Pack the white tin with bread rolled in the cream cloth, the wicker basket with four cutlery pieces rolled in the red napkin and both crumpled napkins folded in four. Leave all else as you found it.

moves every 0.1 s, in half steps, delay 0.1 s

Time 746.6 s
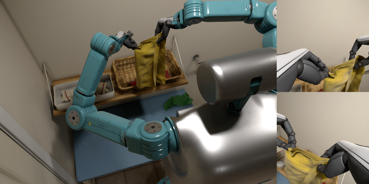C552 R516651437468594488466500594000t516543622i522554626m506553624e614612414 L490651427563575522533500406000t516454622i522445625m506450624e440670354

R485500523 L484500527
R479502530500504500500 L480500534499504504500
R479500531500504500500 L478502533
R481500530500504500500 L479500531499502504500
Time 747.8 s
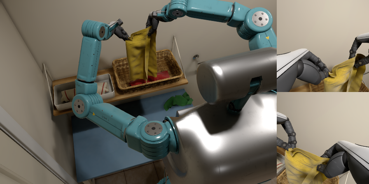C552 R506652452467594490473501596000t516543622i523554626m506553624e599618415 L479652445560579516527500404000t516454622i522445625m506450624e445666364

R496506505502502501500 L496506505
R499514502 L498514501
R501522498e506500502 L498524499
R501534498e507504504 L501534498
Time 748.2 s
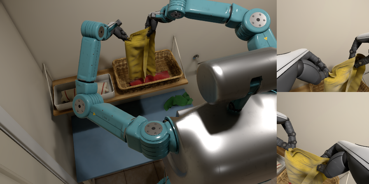C552 R506655453467594491474500596000t516543622i522554626m506553624e599619415 L479655445560579516527500404000t516454622i522445625m506450624e445668363

R501540498 L501540498
R500542500 L500542500
R499540504 L499542504502500501500
R497540512502502501500 L497540512504498501500
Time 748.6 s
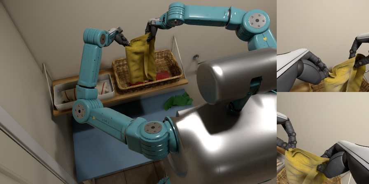C552 R506663453467594491474500596000t516543622i522554626m506553624e600622417 L479663446559579517527500404000t516454622i522445625m506450624e444673360

R494538521506502502500 L492538521506494502500
R492540529510502503500 L492540529506494502500
R492542535510504503500 L490542535508494502500
R492544537510504503500e486520504 L490544537508494502500
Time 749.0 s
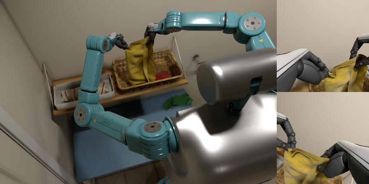C552 R504672459466594497476494597000t516543622i522554626m506553624e598626418 L477672451558578522530505405000t516454622i522445625m506450624e445678359

R490546537510504503500e484524504 L490548537508492502500
R489550539509504505500e482530505 L489550539508492502500
R489552540509504505500e485542508 L489552540510494503500
R488550542512504503500e484556512 L488550542510494503500
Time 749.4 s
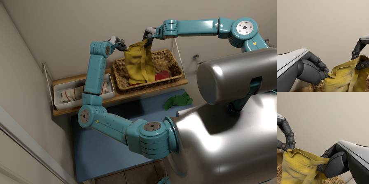C552 R502682467463593504478487597000t516543622i522554626m506553624e595633420 L475682460556578530534511407000t516454622i522445625m506450624e448684360

R489548540512504503500e484564512 L489548540508492502500
R490544535510504503500e485562508 L490546535508492502500
R491540531510504503500e484554504 L491542531507494504500
R492536527510504503500e487546501 L492536527507494504500
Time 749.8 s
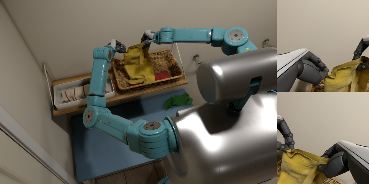C552 R500691475462592512481480596000t516543622i522554626m506553624e591645421 L473692468553577536538516409000t516454622i522445625m506450623e451688361

R493534525510502503500e487548501 L493532525508494502500
R494532523508502502500e490544497 L494532523508494502500
R494530521508504502500e488542497 L494530521508494502500e508510502
R495526519508504502500e489540495 L495526519508494502500e510512501
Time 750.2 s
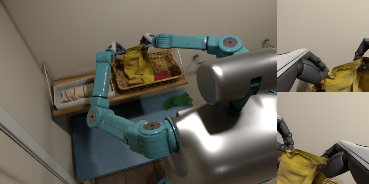C552 R498699481461590518484474595000t516543622i522554626m506553624e589655421 L471699474549576543542523412000t516454622i522445625m506450623e454691362

R495526517508504502500e488540492 L493526517506494502500
R495526517508504502500e488534490 L496526515506494502500
R496524515507502504500e490526493 L496524515506494502500
R497514510e495516496 L497514510
